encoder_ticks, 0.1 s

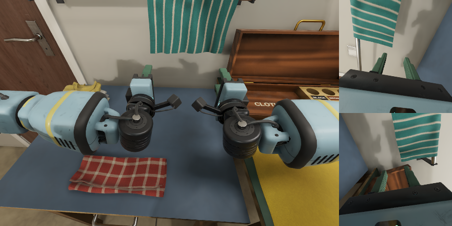R joints 124 37 -108 124 -10 -88 15, 606 -133 996, 100 1 2, -2 1 100, 47. L joints 120 29 -103 120 -9 -92 11, 609 87 999, 100 1 2, 2 0 -100, 47. Torso joints 340. Base. Head 3 46. Camera 217 4 1242, 70 4 -72, 5 -100 0
3461,2468,816,3462,1939,1044,2214,47,3415,2377,879,3410,1946,998,2172,47,340,0,0,2048,2081,2568

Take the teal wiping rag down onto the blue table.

3455,2464,813,3444,1910,1051,2223,47,3412,2374,872,3392,1919,1007,2179,47,340,0,0,2048,2082,2568
